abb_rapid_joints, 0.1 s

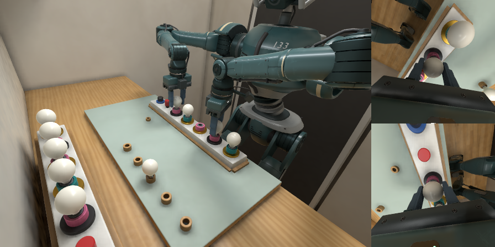R joints 94 61 -97 133 -91 86 163, 330 -214 926, 0 0 -100, -100 3 0, 45. L joints 106 20 -107 118 -82 73 -152, 331 25 927, 0 0 -100, 92 39 0, 44. Torso joints 369. Base. Camera 775 403 1287, -54 -66 -52, -80 60 5
T_ROB_R: MoveAbsJ [94.3,61.3,-97.0,132.8,-90.6,86.3,163.1], vmax, fine, tool0;
T_ROB_R: g_MoveTo 45.2;
T_ROB_L: MoveAbsJ [105.6,19.5,-106.7,118.4,-82.2,73.0,-151.5], vmax, fine, tool0;
T_ROB_L: g_MoveTo 44.0;
Set_torso [368.9];
Set_base [0.0,0.0,0.0];

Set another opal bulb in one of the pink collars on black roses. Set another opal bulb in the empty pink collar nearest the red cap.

T_ROB_R: MoveAbsJ [94.2,61.3,-97.1,132.8,-90.8,86.2,163.1], vmax, fine, tool0;
T_ROB_R: g_MoveTo 58.7;
T_ROB_L: g_MoveTo 59.0;
Set_base [0.0,-0.1,0.0];
